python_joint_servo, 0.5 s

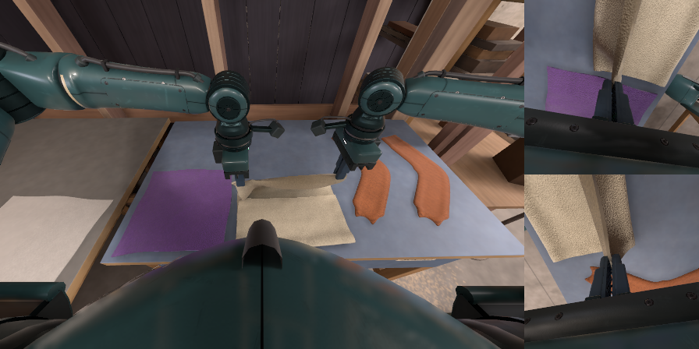R joints 98 52 -97 118 94 -88 -29, 398 -200 896, 0 -2 -100, 100 8 0, 4. L joints 102 26 -99 113 98 -83 0, 374 53 899, 0 1 -100, -100 -8 0, 3. Torso joints 315. Base. Head 0 50. Camera 106 0 1239, 64 0 -77, 0 -100 0
right.servo_j([1.712, 0.907, -1.691, 2.055, 1.635, -1.536, -0.514])
right.gripper.move(0.004)
left.servo_j([1.778, 0.449, -1.736, 1.974, 1.713, -1.444, 0.004])
left.gripper.move(0.003)
torso.move(0.315)
base.move(0.000, 0.000, 0.000)
head.move(0.000, 0.873)

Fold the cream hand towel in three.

right.servo_j([1.691, 1.048, -1.751, 2.381, 1.557, -1.494, -0.326])
right.gripper.move(0.000)
left.servo_j([1.765, 0.410, -1.778, 2.240, 1.637, -1.373, 0.310])
left.gripper.move(0.000)
torso.move(0.312)
